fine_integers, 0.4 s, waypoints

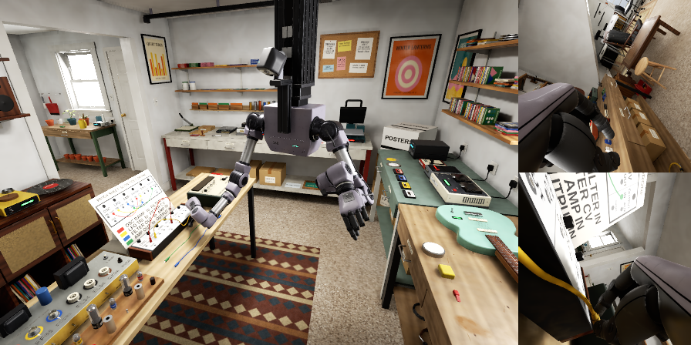R 355 -488 889, -69 -42 -59, 7 -85 52, 0, tips 13 37 124, 21 55 126, 5 44 68, -12 41 60, -27 39 54. L 487 497 1170, 12 50 -86, -93 -24 -27, 7, tips 15 -31 124, 22 -62 126, 5 -44 74, -11 -40 66, -27 -38 60. Base. Camera 1214 646 1678, -74 -55 -38, -58 81 -3
35465,-48828,88877,24027,-1821,-9925,0,1264,3715,12411,2114,5525,12557,500,4371,6773,-1154,4126,6013,-2737,3865,5405,48707,49699,116990,-21286,15381,2808,708,1543,-3086,12446,2177,-6205,12578,500,-4383,7403,-1133,-4037,6597,-2707,-3776,5959,0,0,0

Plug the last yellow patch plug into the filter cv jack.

35486,-49080,87923,24098,-1804,-9821,0,1490,4277,12251,2111,5002,12372,500,4370,6784,-1154,4126,6113,-2737,3865,5505,48700,49706,116988,-21285,15381,2809,648,1538,-3095,12446,2147,-6126,12501,500,-4384,7413,-1141,-4057,6603,-2735,-3768,5902,6,-2,-2
